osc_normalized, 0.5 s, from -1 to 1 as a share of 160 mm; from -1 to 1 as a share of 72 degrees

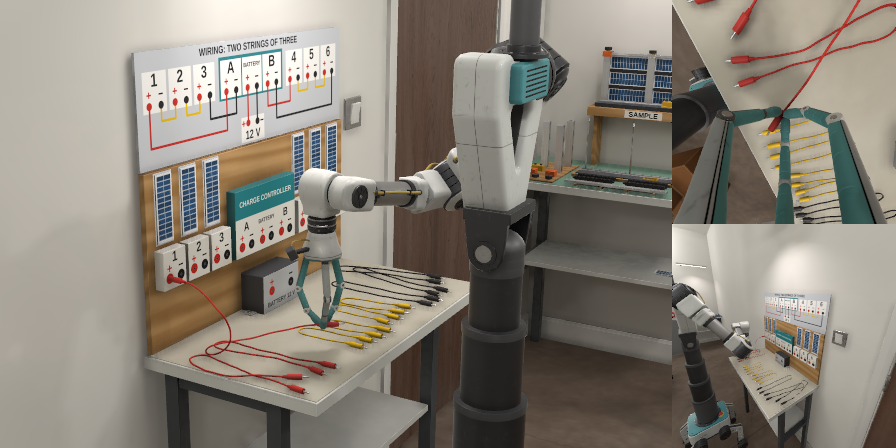R 388 -9 868, 0 0 -100, 68 -73 0, 4, tips 0 -11 199, 4 4 198, -7 6 198. Base. Camera -625 1631 1631, 49 -83 -27, -86 -51 0

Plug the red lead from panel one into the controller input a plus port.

[0.245, -0.170, 0.456, -0.018, 0.006, 0.509, 1.00, 0.000, 0.000, 0.000, 0.000, 0.000, 0.000, 0.000, 0.000, 0.000, 0.000, 0.000, 0.000]
